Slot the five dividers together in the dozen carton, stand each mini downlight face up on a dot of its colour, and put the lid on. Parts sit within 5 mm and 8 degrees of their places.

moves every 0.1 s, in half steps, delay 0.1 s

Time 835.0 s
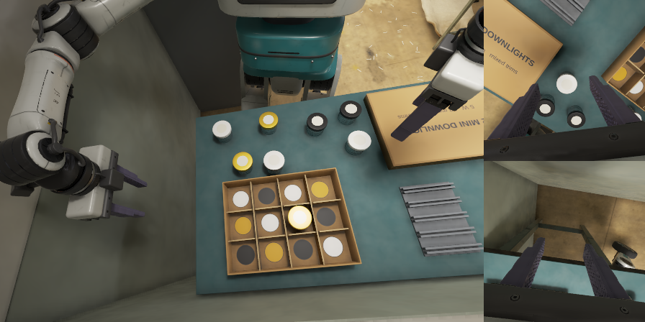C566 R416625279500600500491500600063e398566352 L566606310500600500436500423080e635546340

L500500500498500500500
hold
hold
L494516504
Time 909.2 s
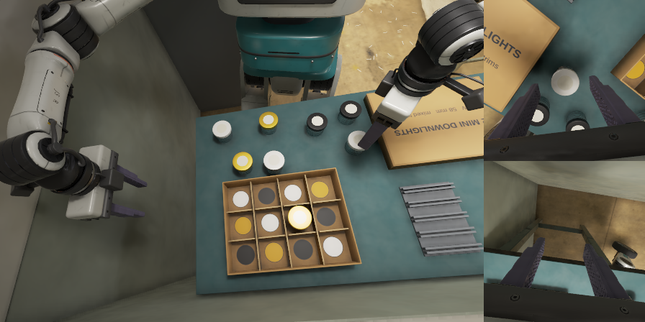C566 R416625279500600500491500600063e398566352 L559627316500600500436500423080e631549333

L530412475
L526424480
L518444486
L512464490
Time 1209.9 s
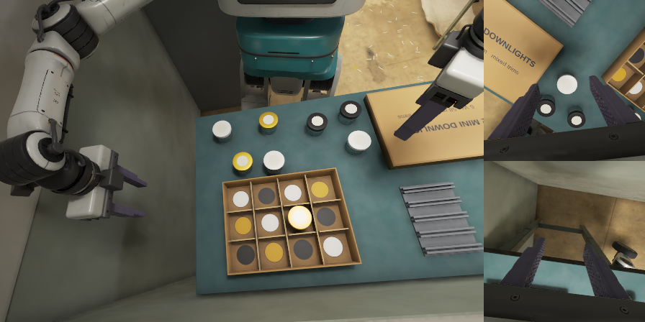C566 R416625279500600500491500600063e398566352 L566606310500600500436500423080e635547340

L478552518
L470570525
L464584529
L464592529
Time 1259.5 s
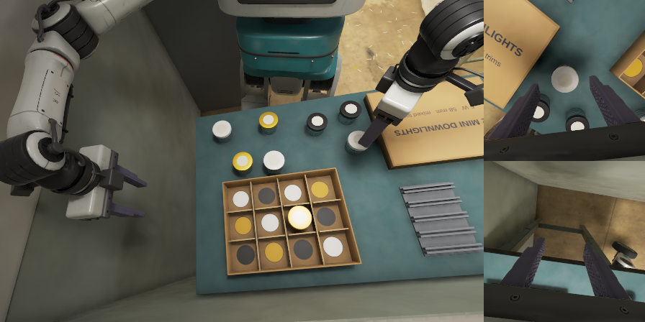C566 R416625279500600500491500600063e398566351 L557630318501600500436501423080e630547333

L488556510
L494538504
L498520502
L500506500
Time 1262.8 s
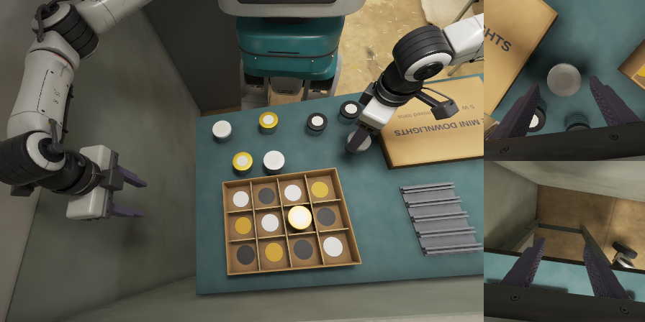C566 R416625279500600500491500600063e398566352 L555641320500600500436500423080e626550327

hold
hold
hold
L504484496
L510466490
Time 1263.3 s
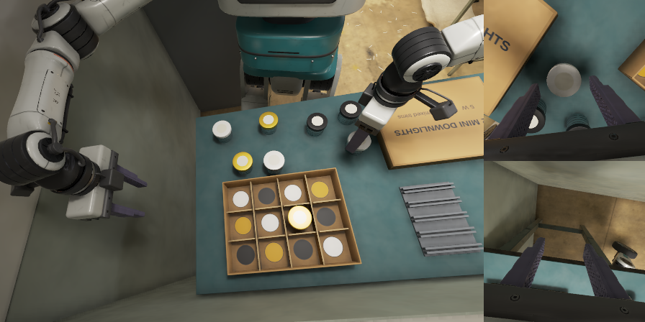C566 R416625279500600500491500600063e398566352 L555641320500600500436500423080e626551327

L518448484
L524430482
L530414475
L532406473
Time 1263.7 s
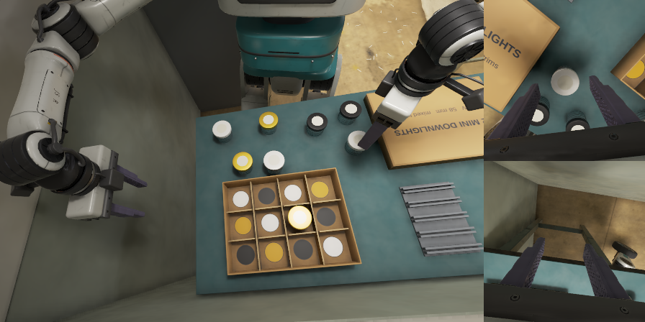C566 R416625279500600500491500600063e398566352 L559627316499600500436500423080e631549333

L530412475
L526424480
L518444484
L512464490500500498500
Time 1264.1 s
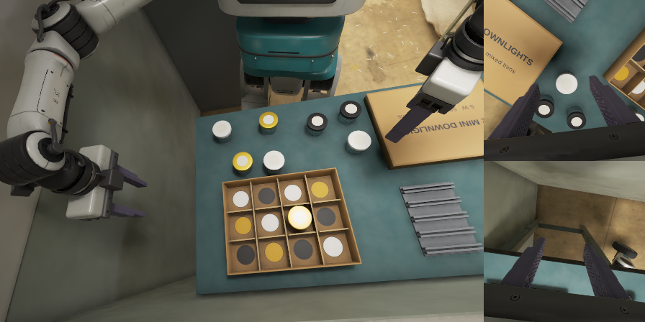C566 R416625279500600500491500600063e398566352 L565609311499600500436500423080e635548339

L506482496
L502494498
hold
hold
L494516504
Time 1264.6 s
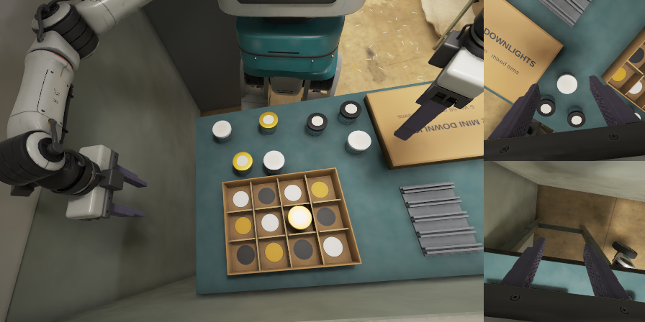C566 R416625279500600500491500600063e398566352 L566606310500600500436500423080e635547340

L486534510e496500494
L478554518e492498490
L470570525
L466586529
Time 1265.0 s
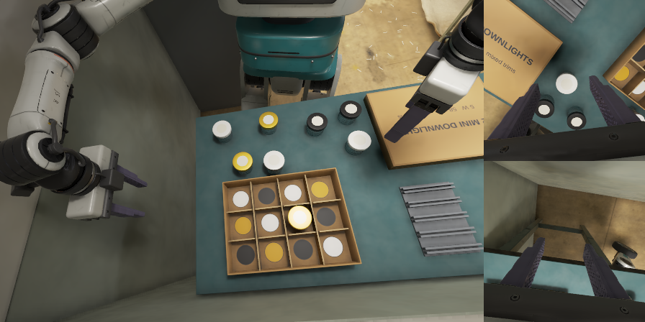C566 R416625279500600500491500600063e398566352 L564613312500600500436500423080e634547338

L464592529
L470586525
L478574518e479508470
L488556510
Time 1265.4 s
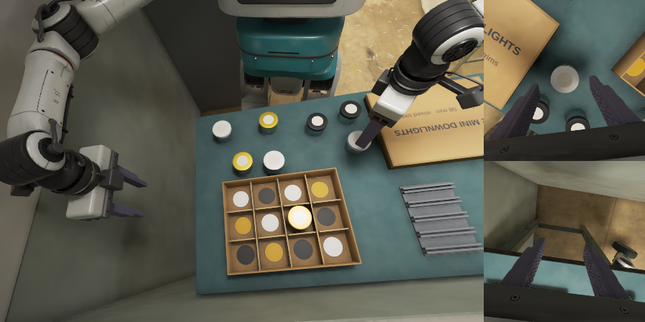C566 R416625279500600500491500600063e398566351 L557632318501600500436501423080e629549330

L494538504
L498520502
hold
hold
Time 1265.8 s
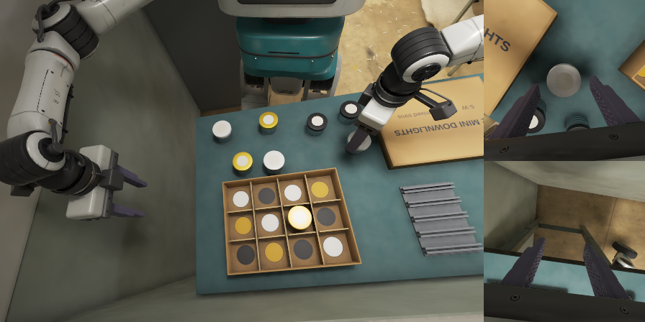C566 R416625279500600500491500600063e398566351 L555641320500600500436500423080e626551327

hold
hold
L506484496
L512466490
L518448486
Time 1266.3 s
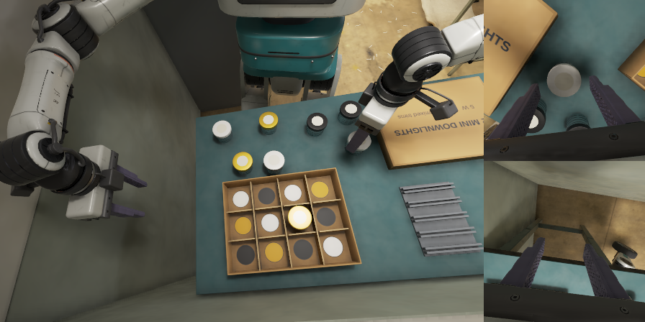C566 R416625279500600500491500600063e398566352 L555640319500600500436500423080e627551328

L524430482
L528414476
L532406473
L530412475e512482528
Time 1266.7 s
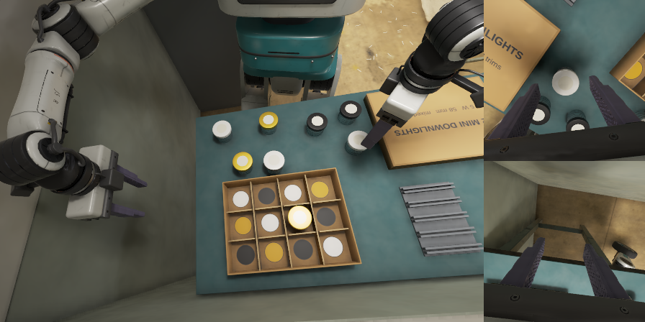C566 R416625279500600500491500600063e398566352 L560625315500600500436500423080e632549335

L526424480
L518444484
L512464488
L506484494
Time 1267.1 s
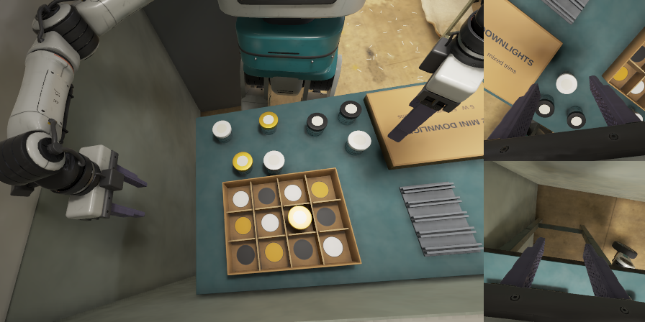C566 R416625279500600500491500600063e398566352 L566608311500600500436500423080e635547340

L502494498
hold
hold
L494516506
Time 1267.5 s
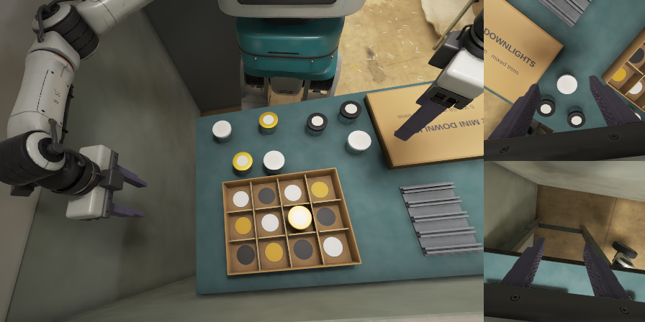C566 R416625279500600500491500600063e398566351 L566606310500600500436500423080e635546340

L486534512
L478554518
L470570525
L466586529e482502472
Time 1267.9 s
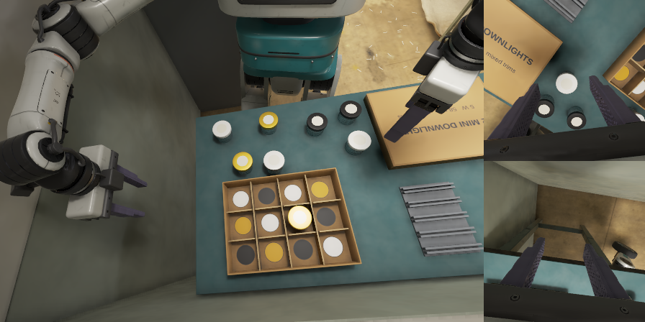C566 R416625279500600500491500600063e398566351 L564613313500600500436500423080e634547338

L466592529
L470586525
L478574518
L488556510
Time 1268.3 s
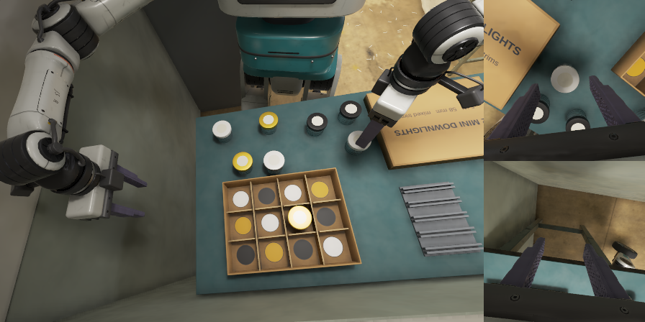C566 R416625279500600500491500600063e398566351 L557632318501600500436501423080e629548331

L494538504
L498520500
hold
hold
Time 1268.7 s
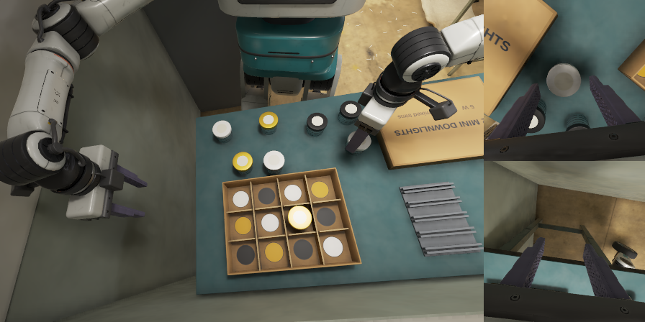C566 R416625279500600500491500600063e398566351 L555641320500600500436500423080e626551327

hold
L504484496
L510466492
L518446486e523484530
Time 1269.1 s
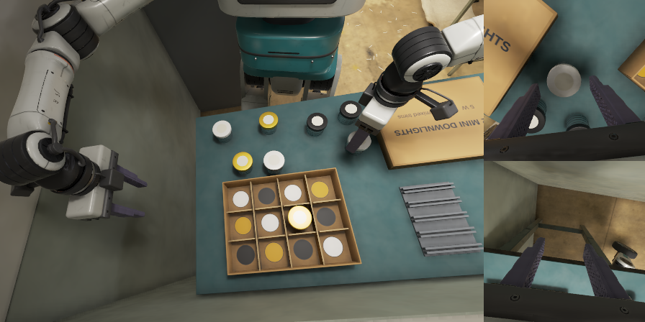C566 R416625279500600500491500600063e398566352 L555640319500600500436500423080e627551328

L524430480e525482536
L530414475e525486538
L532406473e523488536
L530412475e514486528
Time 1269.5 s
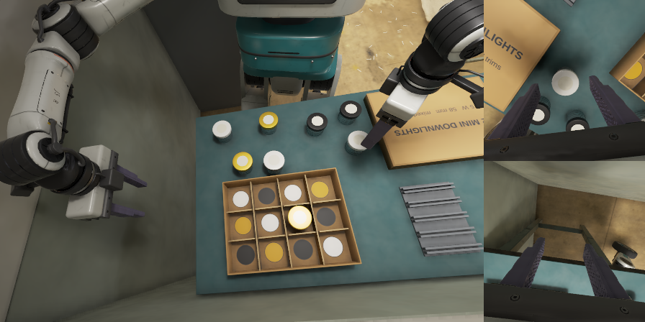C566 R416625279500600500491500600063e398566352 L560625315500600500436500423080e632548335

L526426480
L518444484
L512464490
L506482496
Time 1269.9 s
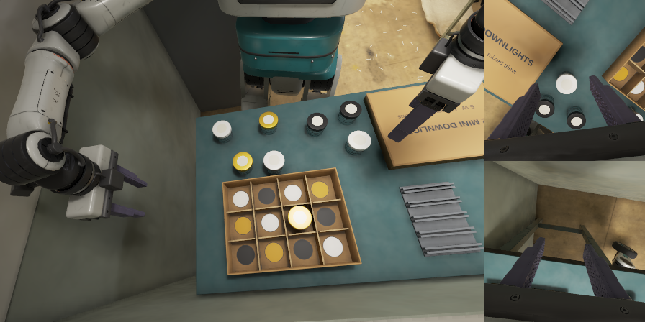C566 R416625279500600500491500600063e398566352 L566608311500600500436500423080e635546340

hold
hold
hold
L494516504
